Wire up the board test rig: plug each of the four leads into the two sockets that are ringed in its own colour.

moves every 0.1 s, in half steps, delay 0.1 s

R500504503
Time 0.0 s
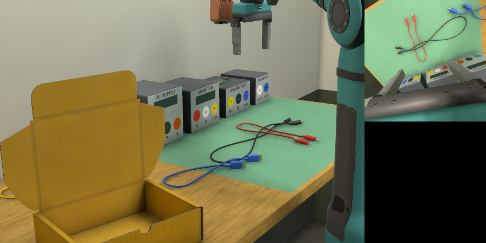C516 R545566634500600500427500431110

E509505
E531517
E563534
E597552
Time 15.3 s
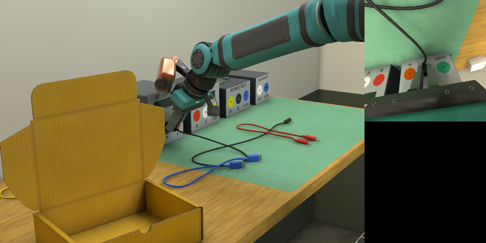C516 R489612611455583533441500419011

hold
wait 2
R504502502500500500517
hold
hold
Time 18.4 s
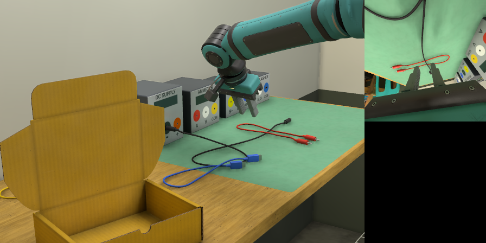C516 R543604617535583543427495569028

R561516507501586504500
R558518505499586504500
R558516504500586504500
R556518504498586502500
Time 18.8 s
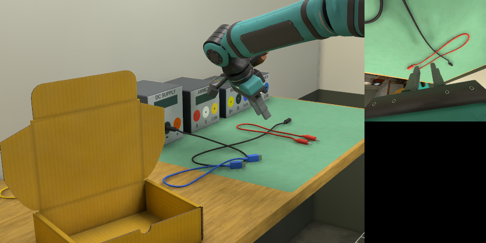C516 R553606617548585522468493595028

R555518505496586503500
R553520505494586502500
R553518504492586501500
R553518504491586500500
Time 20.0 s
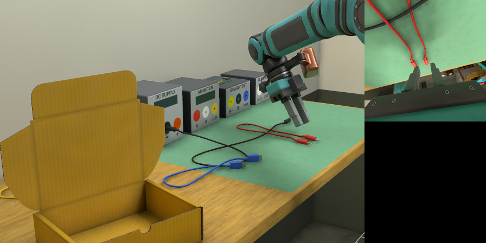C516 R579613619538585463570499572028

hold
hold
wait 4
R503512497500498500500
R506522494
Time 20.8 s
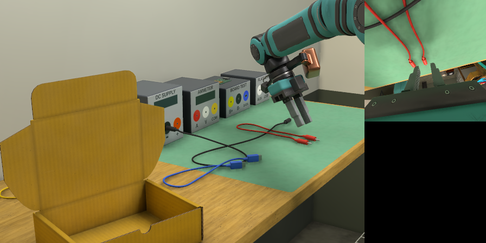C516 R580613620538585463570500571028

R513536485500496500500
R518546483
R518548483
R515540486500498500500
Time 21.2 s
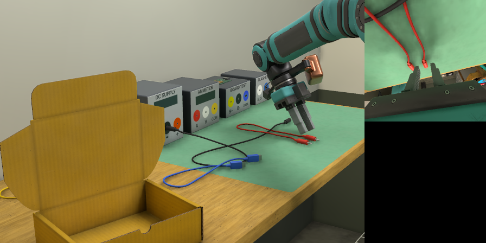C516 R582619617539585463569500572028

R511526493
hold
R502506501
hold
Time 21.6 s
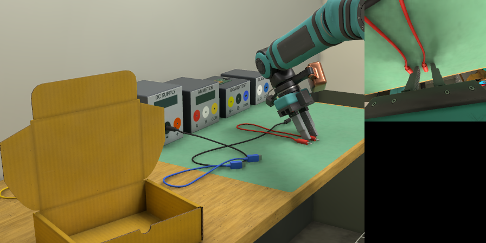C516 R584622615539585464568500573028

hold
R501506503500500500472
hold
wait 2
R501506503
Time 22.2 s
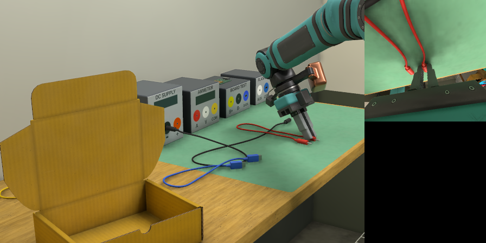C516 R584622615539585464568500573011

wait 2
R501502503
R501496503
R499480502
R493462502
R475446500502498501500
R455440497506492502500
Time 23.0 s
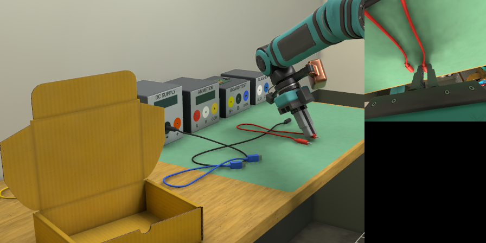C516 R583619615539585464568499573011

R445448500508476501500
R446462501508456501500
R453476504507438499500
R457484505507426499500
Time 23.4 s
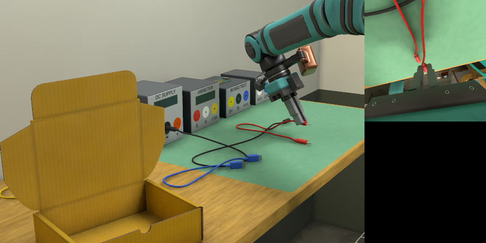C516 R576610615542586472560497580011

R458490506507418497500
R458490507505416497500
R456492508502416496500
R454492508499416496500
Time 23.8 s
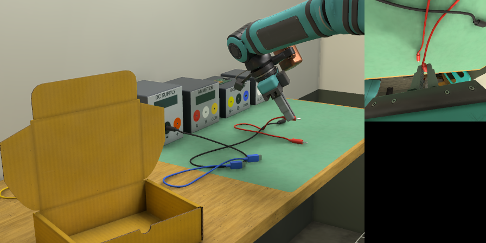C516 R569608615551586495520493598011

R451492506500416496500
R449492507499416496500
R448494505499416496500
R446496505498414496500
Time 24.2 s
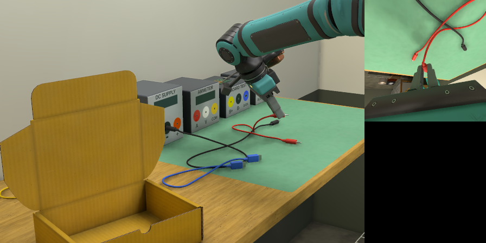C516 R561606616550584519473494596011

R446498503498414496500
R445498502496414496500
R444498502497416497500
R442500501496416499500
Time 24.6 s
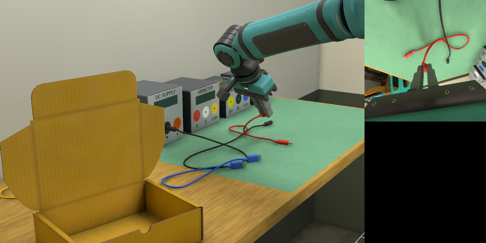C516 R552604616538583540431497572011

R442502502496416498500
R440502499498416499500
R438504498497416500500
R441504496497414500500
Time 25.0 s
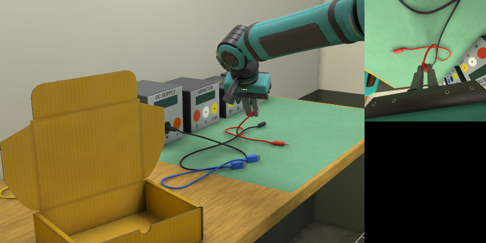C516 R543604616518584552405500533011

R439506496498414501500
R439506494498414501500
R441506493499416503500
R440508493499416503500
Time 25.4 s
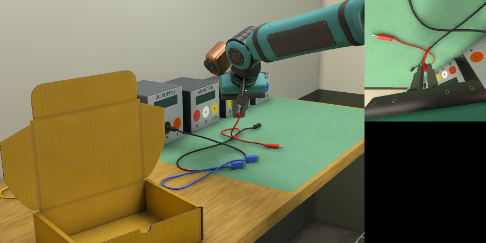C516 R533604615493584553401501485011

R441508493498416502500
R441510494498418502500
R434512495498424502500
R426516498500434502500
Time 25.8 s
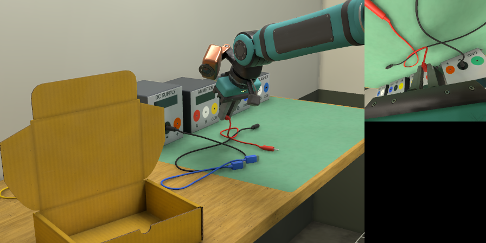C516 R523605613469584544419501441011

R411522509500454502500
R404530519
R414532528
R433530530
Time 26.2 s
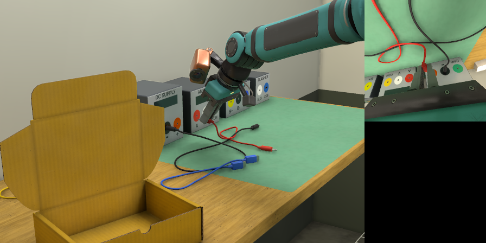C516 R510608613457584533440501420011

R457522526
R476514517
hold
hold
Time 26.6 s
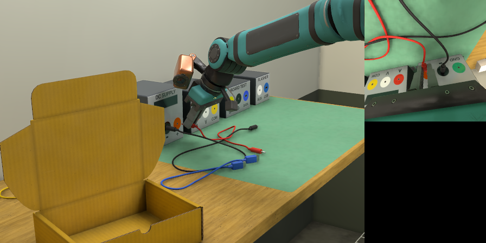C516 R501612617457584532441500419011

hold
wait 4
R498504504
R495504506501498503500
R493504510501496503500
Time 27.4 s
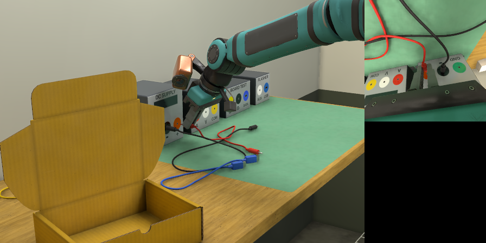C516 R500612617457584532441500419011

R493504510
R492504512
R490504511
R490504511
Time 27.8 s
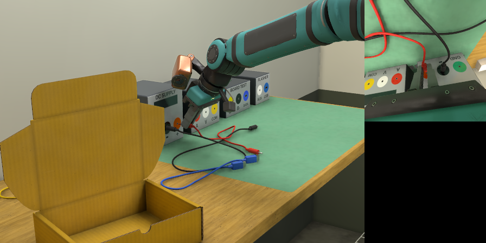C516 R499612618455584532442500419011

R490504511
R490504511
R490504511
R487504511502500501500
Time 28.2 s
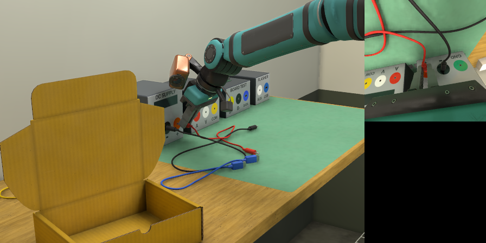C516 R498612620455584532442500418011

R487504511
R487504511
R486504513503500504500
R483504516
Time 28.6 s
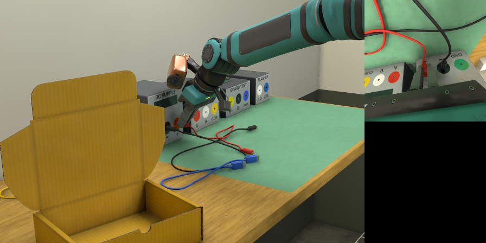C516 R496612620456584532442500418011

R483504516503500506500
R486504513
hold
hold
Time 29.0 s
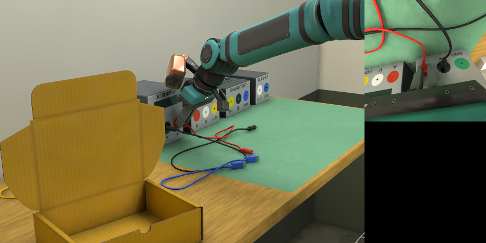C516 R496612621455583532442500419011

hold
R494504508501500503500
R501504503500500500500
R504504502
hold
R502504501
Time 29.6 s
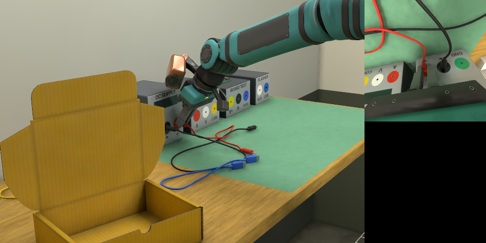C516 R496612621455584532442500419011

hold
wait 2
R502504501500498500517
hold
hold
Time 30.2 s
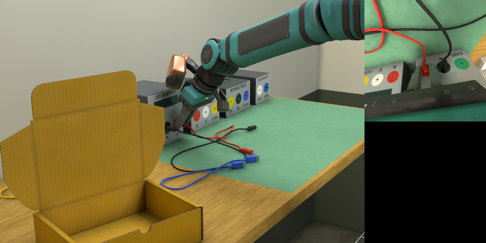C516 R496612621455583532442500418028

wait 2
R501500503
R504496500
R512482495
R524466490
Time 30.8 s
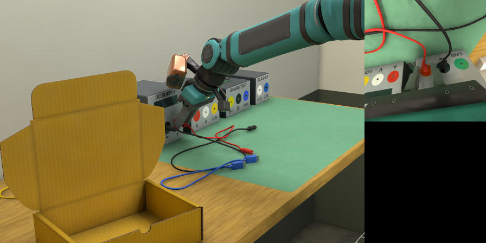C516 R496612621455583532442500418028

R541450490500502500500
R558444497500506500500
R561458509500524500500
R557474521500544500500
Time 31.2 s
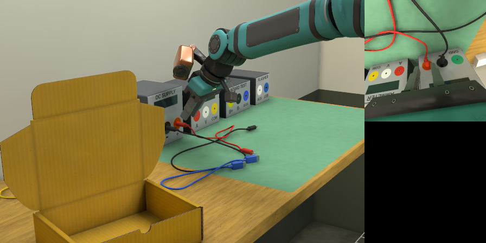C516 R502604619455583533442500419028

R550494531498564499500
R547502534500574500500
R547506537500582500500
R550508538502586500500
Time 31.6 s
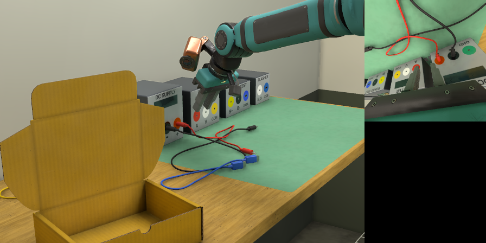C516 R510601622467584544420500439028

R550508538502588500500
R550510537502588500500
R551508536502588500500
R550510535502588499500
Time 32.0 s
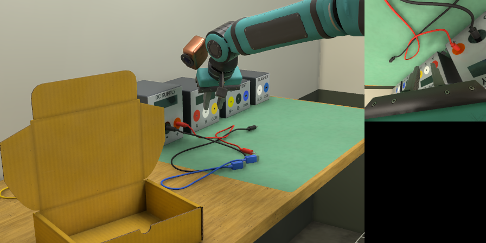C516 R519602628490583554401499484028

R549510533502588499500
R551510530502588499500
R550512529502588499500
R549512527501588499500
